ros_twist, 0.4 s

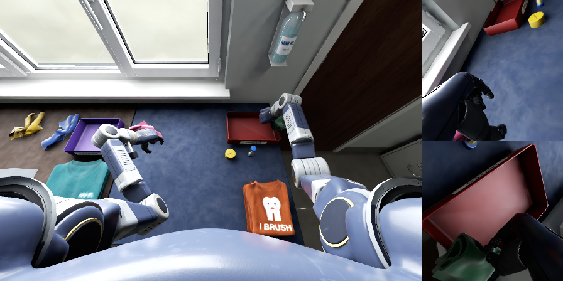R 622 -331 90, 44 -49 -76, 0 84 -54, 0, tips 11 37 123, 17 53 126, 7 45 63, -10 43 56, -22 42 51. L 437 271 122, -1 0 -100, -70 72 0, 33, tips 15 -14 124, 15 -80 125, 6 -43 74, -10 -40 66, -21 -39 59. Base. Head 0 60. Camera 100 0 778, 49 0 -87, 0 -100 0

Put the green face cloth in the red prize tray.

right_twist: {linear: {x: 0.004, y: 0.043, z: -0.028}, angular: {x: -0.05, y: 0.01, z: 0.00}}
right_gripper: {position: 0.000}
right_thumb: {thumb_x: 0.000, thumb_y: 0.000, thumb_z: 0.000}
right_index: {index_x: 0.000, index_y: 0.000, index_z: 0.000}
right_middle: {middle_x: 0.000, middle_y: 0.000, middle_z: 0.000}
right_ring: {ring_x: 0.000, ring_y: 0.000, ring_z: 0.000}
right_little: {little_x: 0.000, little_y: 0.000, little_z: 0.000}
left_twist: {linear: {x: 0.000, y: 0.000, z: 0.000}, angular: {x: 0.00, y: 0.00, z: 0.00}}
left_gripper: {position: 0.033}
left_thumb: {thumb_x: 0.000, thumb_y: 0.000, thumb_z: 0.000}
left_index: {index_x: 0.000, index_y: 0.000, index_z: 0.000}
left_middle: {middle_x: 0.000, middle_y: 0.000, middle_z: 0.000}
left_ring: {ring_x: 0.000, ring_y: 0.000, ring_z: 0.000}
left_little: {little_x: 0.000, little_y: 0.000, little_z: 0.000}
cmd_vel: {linear: {x: 0.000, y: 0.000}, angular: {z: 0.000}}
head: {pan: 0.00, tilt: 0.00}
